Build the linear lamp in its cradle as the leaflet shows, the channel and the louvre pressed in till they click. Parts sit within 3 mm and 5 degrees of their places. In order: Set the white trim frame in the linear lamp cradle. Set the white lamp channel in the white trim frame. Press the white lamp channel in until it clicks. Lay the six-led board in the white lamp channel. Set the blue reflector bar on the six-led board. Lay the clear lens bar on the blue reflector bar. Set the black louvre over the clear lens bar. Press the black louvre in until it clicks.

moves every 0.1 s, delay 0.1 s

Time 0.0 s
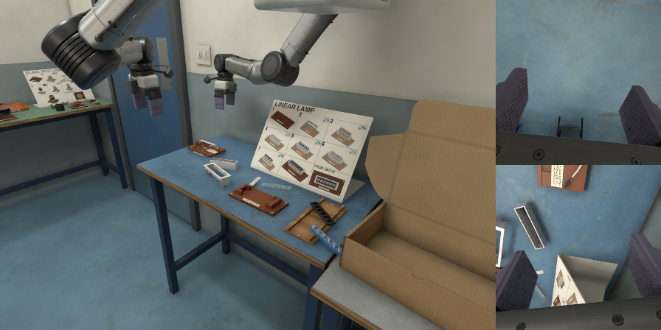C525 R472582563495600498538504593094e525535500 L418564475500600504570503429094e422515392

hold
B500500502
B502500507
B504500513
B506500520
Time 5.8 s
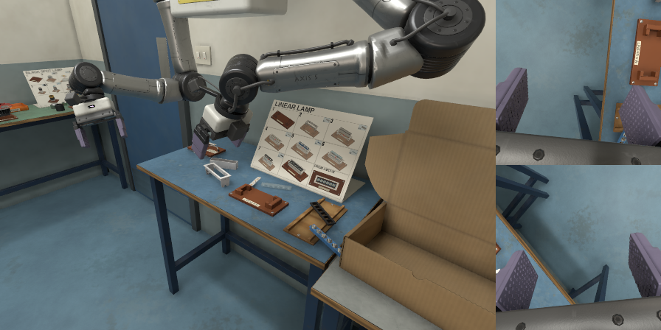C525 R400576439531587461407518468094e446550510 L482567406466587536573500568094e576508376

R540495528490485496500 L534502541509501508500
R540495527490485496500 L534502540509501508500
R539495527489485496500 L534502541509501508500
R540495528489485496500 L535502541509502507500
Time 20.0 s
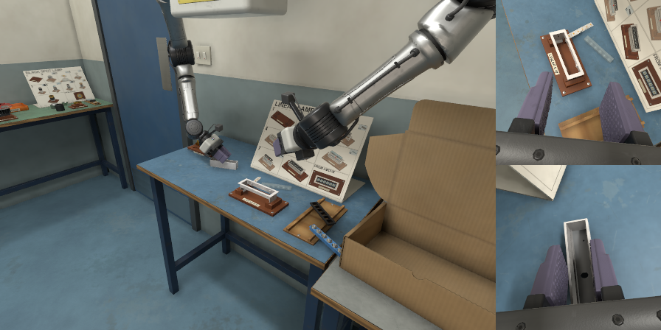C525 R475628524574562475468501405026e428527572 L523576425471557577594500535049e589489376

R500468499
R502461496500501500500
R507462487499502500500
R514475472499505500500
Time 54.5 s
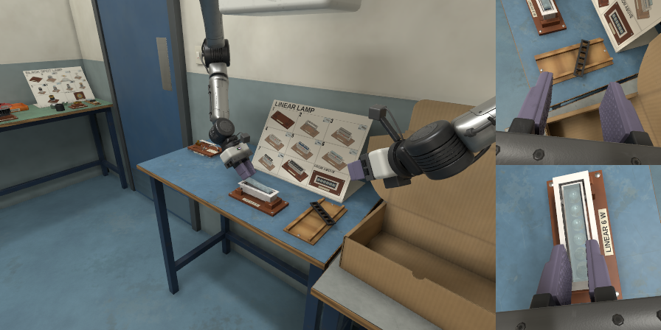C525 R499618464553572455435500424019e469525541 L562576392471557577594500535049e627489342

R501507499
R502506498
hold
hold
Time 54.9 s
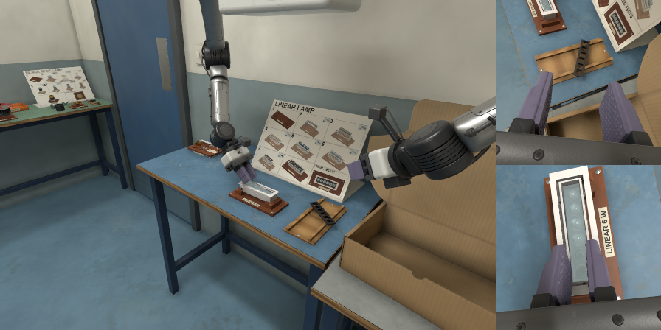C525 R500621463553572455435500424019e469527539 L562576392471557577594500535049e627489342

hold
hold
R500500500500500500510
R500500500500500500508
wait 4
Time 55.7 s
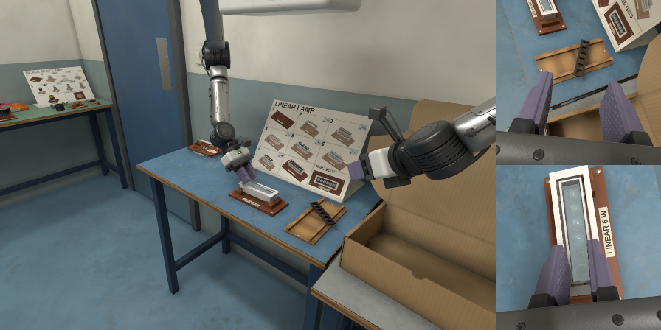C525 R500621463553572455435500424026e469527539 L562576392471557577594500535049e627489342

hold
hold
R504486498499501500500
R510474494499503500514
R524480488498507499500
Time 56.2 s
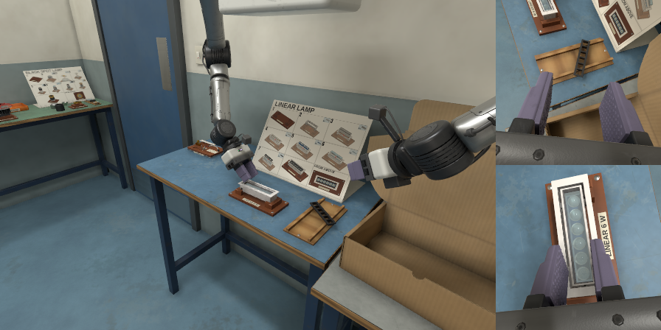C525 R501617463552572454434500425027e470526540 L561576392471557577594500535049e627489342

R537493480497512498500
R543499476496514497500
R543500477496514497500
R541500478496513498500
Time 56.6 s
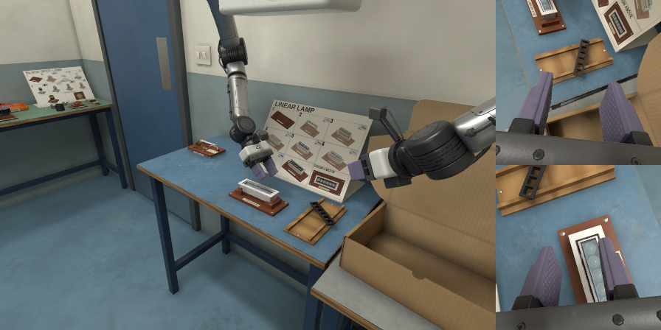C525 R517614454545567442422499438041e485525539 L562576392471557577594500535049e627489342

R542500477496513498500
R542500477496514498500
R541500477496514498500
R541501478497513498500
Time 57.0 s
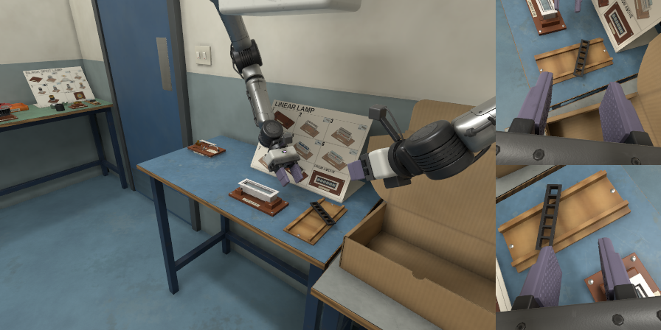C525 R533613445535563431412498453041e497527532 L562576392471557577594500535049e627489342

R538501479497513498500e499521470
R533500482497511498500e507515472
R526500486497508498500e511509477
R514500492498505499500e508504487
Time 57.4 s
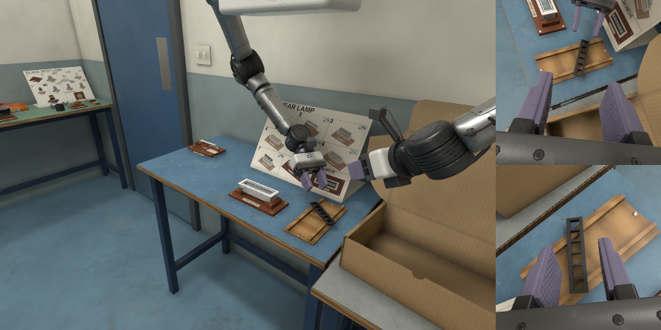C525 R551614436522558422404499472041e497535520 L562576392471557577594500535049e627489342

R504500498e503501496
hold
hold
R503515489501499499500
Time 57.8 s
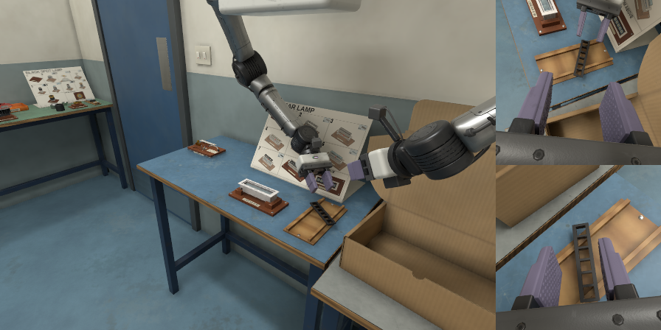C525 R554614435520557420403500475041e499536517 L561576392471557577594500535049e627489342

R505529481
R503534482
R502531493
R500520500
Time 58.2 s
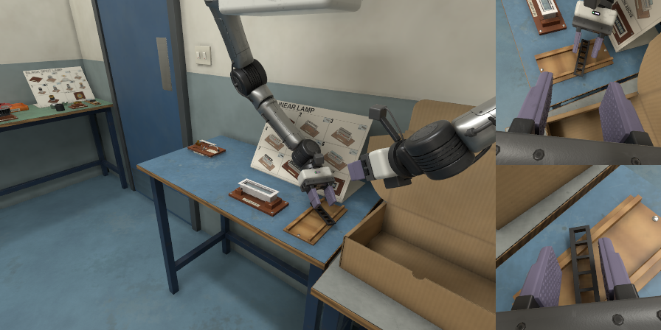C525 R555625429521557421403500475041e499542504 L562576391471557577594500535049e627489342

hold
hold
hold
R500500500
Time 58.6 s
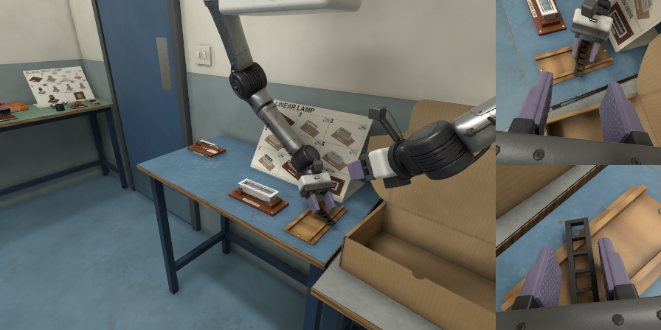C525 R555629429521557421403501475041e498544498 L562576392471557577594500535049e627489342

hold
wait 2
R499500499501500500482
hold
R500500500
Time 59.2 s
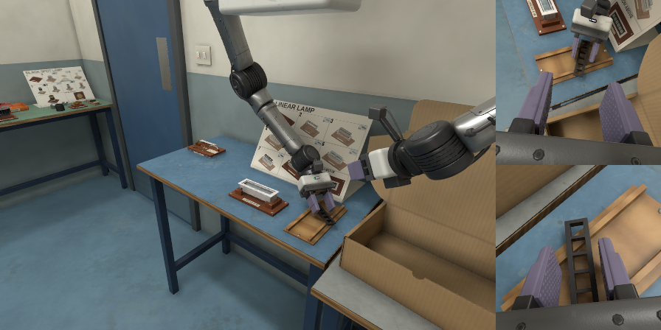C525 R555629428521558421403501475041e498544498 L562576392471557577594500535049e627489342

hold
hold
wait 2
R500500500499500500494
hold
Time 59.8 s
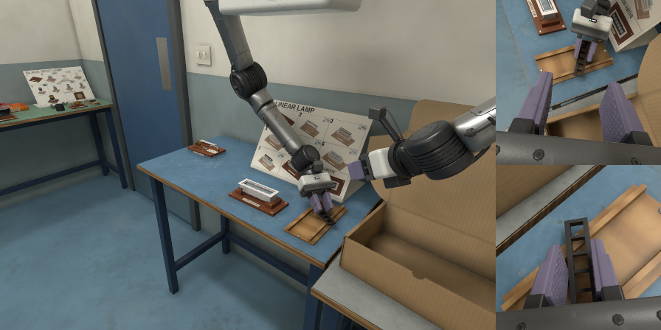C525 R555629428521558421403501474026e498544499 L562576392471557577594500535049e627489342

hold
hold
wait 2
R500485500
R498471501500499500500
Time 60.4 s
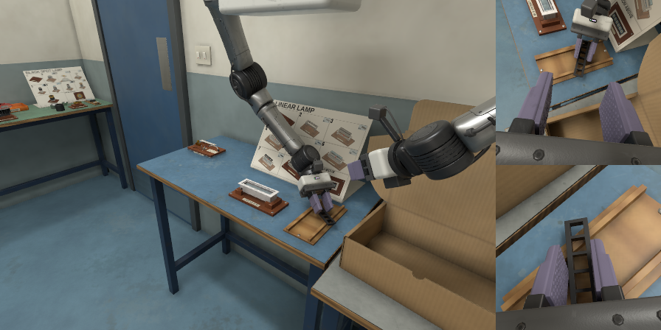C525 R555628428521557421403501474026e498544498 L562576392471557577594500535049e627489342

R488468508501496500500
R477473513500492500500
R467485518499488500500
R461496522499486500500
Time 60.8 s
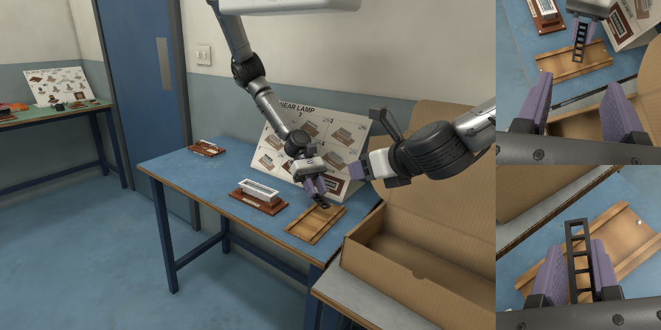C525 R548615432528558424406501466026e498537516 L562576392471557577594500535049e627489342

R459501523499485500500
R459502523499485500500
R460502523500485500500
R461502523500485500500
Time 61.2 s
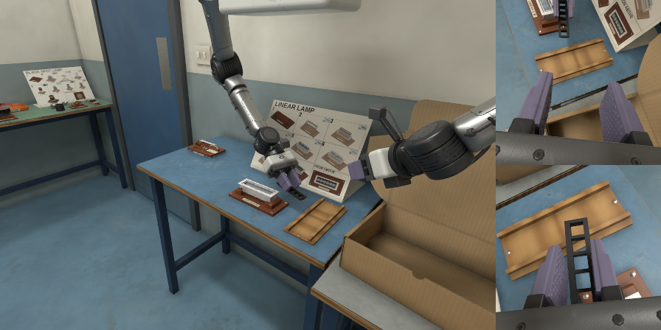C525 R531616443545557431416500446026e478536525 L562576392471557577594500535049e627489342

R462502523500485499500
R460503523500485500500e403498461
R463503521500487500500e425493462
R474502517500490499500
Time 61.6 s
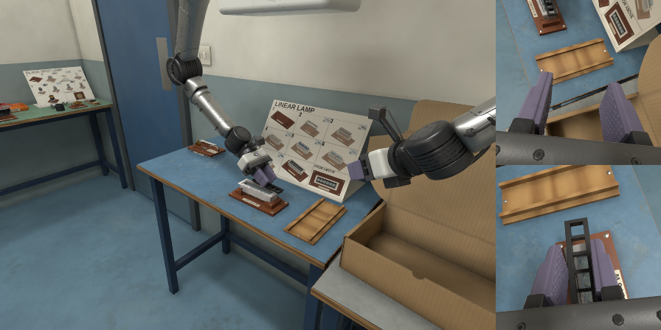C525 R513617452558558443430500429026e441536517 L561576392471557577594500535049e627489342

R487501509500494499500
hold
hold
hold
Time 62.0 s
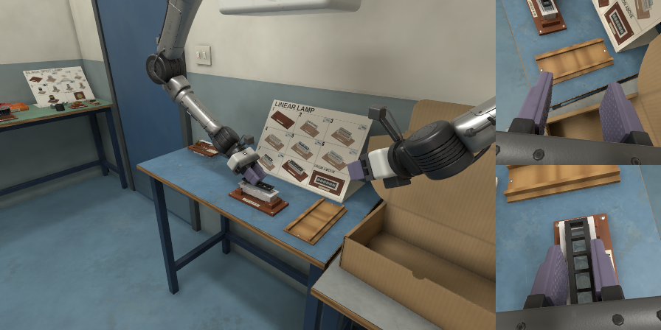C525 R508617456563557447435501424026e427534508 L561576392471557577594500535049e627489342

hold
hold
R500502501500501500500
R500504502
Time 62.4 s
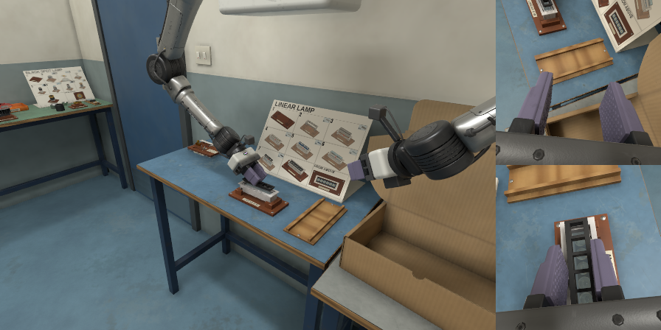C525 R508617456563557447435501424026e427534508 L562576392471557577594500535049e627489342

R500506501
R500507499500500501500
R500506499
R500504501
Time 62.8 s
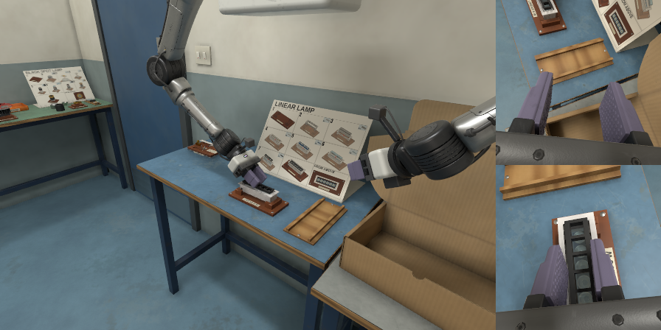C525 R508620456562557447435500424026e428535506 L561576392471557577594500535049e627489342

hold
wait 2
R500500500500500500510
R500500500500500500507
hold
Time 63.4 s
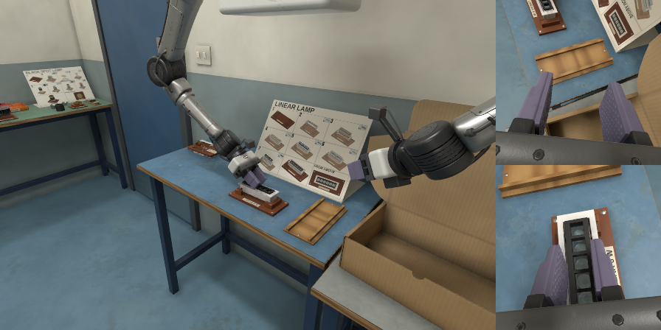C525 R508621456562557447435500424026e428535506 L561576392471557577594500535049e627489342

hold
R500499500
R500495501
R500491501
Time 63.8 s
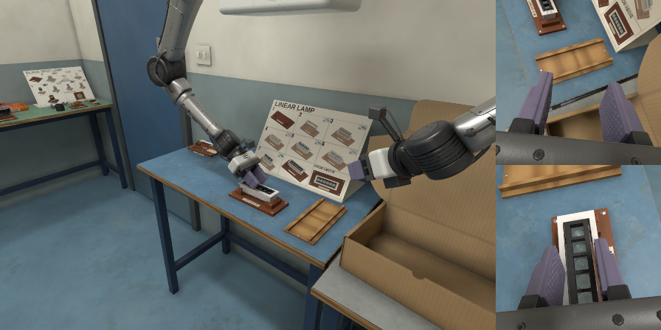C525 R508620456562557447435500424033e428535506 L562576392471557577594500535049e627489342

R499493501
hold
R500499499
R501499499500500500480
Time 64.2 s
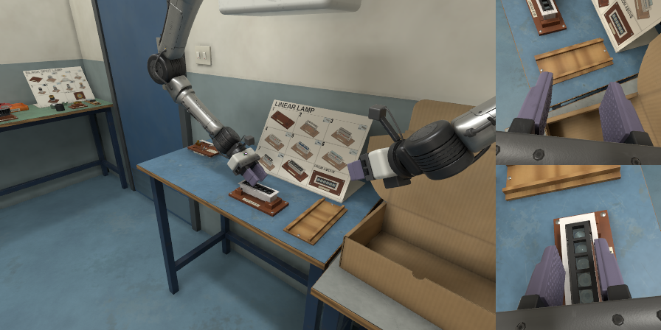C525 R508618457562558447435500424033e428534509 L561576392471557577594500535049e627489342

R500500500
hold
hold
hold
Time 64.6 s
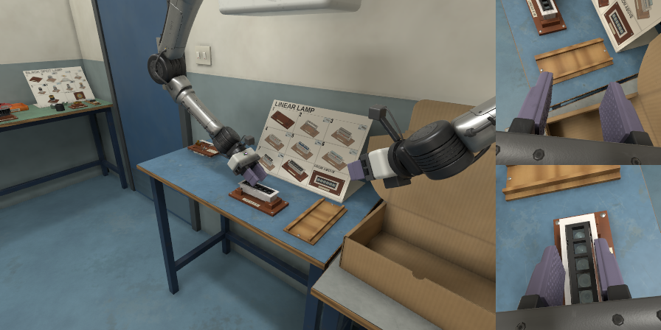C525 R508618456562558447435500424031e428534509 L561576392471557577594500535049e627489342

hold
hold
hold
R500501500
R501505500
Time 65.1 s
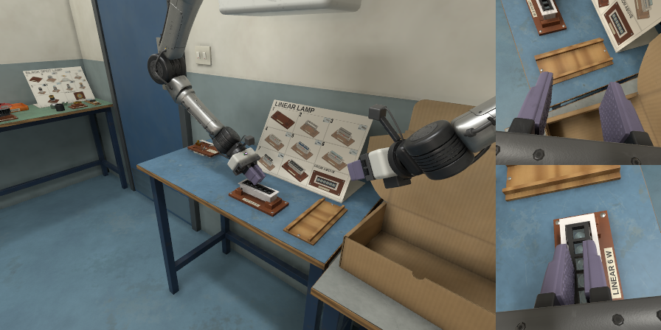C525 R508618456562558447435500424013e428534509 L562576392471557577594500535049e627489342

R500508500
R500508500
R499508500
R499509501
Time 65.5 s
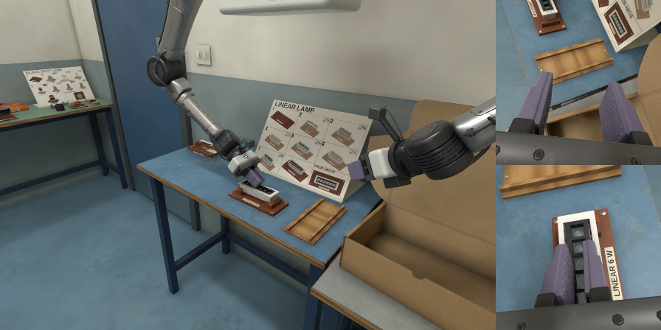C525 R508620456562557446435500424013e428535506 L561576392471557577594500535049e627489342

R499511501
R499510501
hold
hold
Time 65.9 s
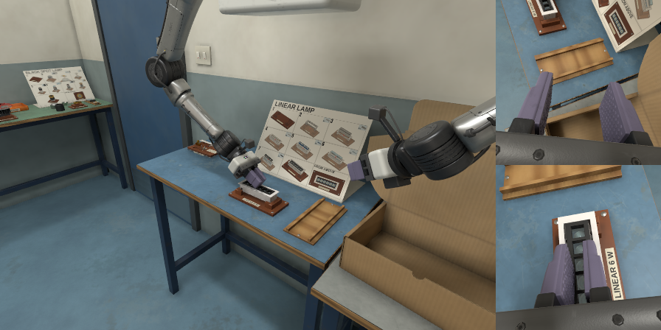C525 R508620456563556446434500425013e428536504 L561576392471557577594500535049e627489342

hold
R498494502
R495478505502500502540
R486470514500500500540
R472474525500500500540
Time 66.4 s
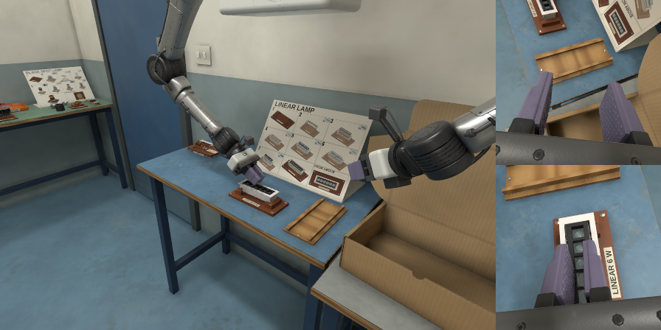C525 R508616457562557447434500424013e428533511 L562576392471557577594500535049e627489342

R463478528500500500540
R465481531500500500537
R470486527
R477490521
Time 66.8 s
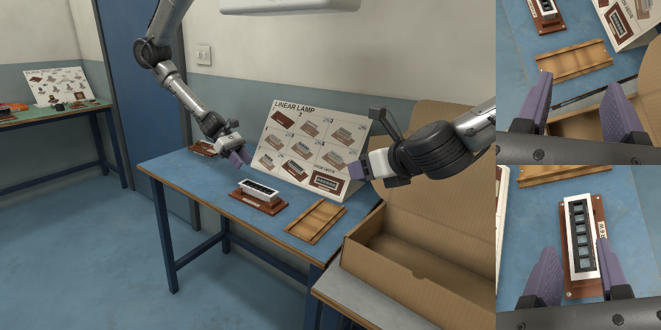C525 R494606469562558447435500424041e414520516 L561576392471557577594500535049e627489342

R487494511
R496498504
hold
hold
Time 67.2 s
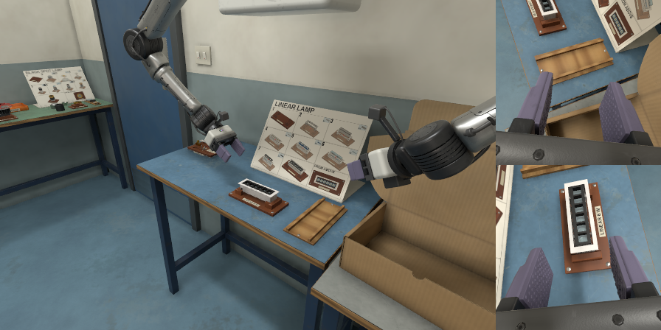C525 R487603475562558446435500424060e408514516 L561576392471557577594500535049e627489342

hold
hold
hold
hold
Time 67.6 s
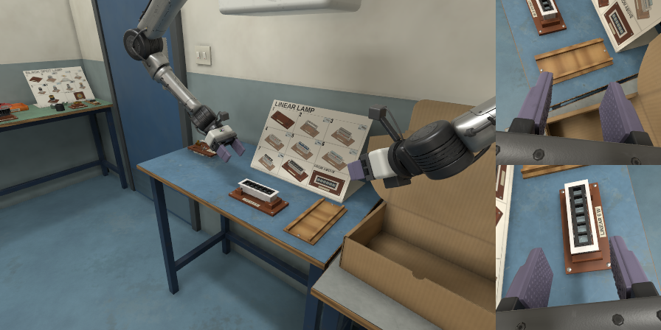C525 R487603475562558446435500424060e408515516 L562576392471557577594500535049e627489342

hold
hold
hold
hold
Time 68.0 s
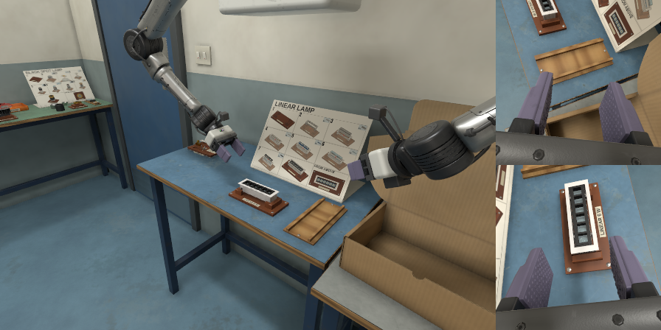C525 R487603475562558446435500424060e408515516 L562576392471557577594500535049e627489342

done
